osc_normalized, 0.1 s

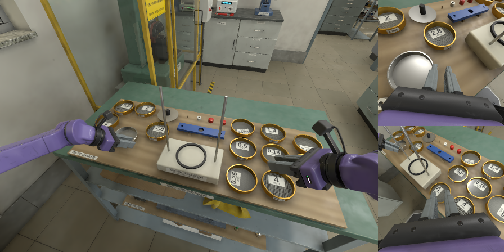R 432 -177 1040, 50 50 -71, 71 -71 0, 21. L 542 331 902, 51 -50 -70, -71 -71 -1, 20. Base. Camera 127 12 1434, 71 12 -69, 17 -99 0

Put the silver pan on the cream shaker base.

[0.000, 0.000, 0.000, 0.000, 0.000, 0.000, 0.56, 0.000, 0.000, 0.000, 0.000, 0.000, 0.000, 1.00, 0.000, 0.000, 0.000]
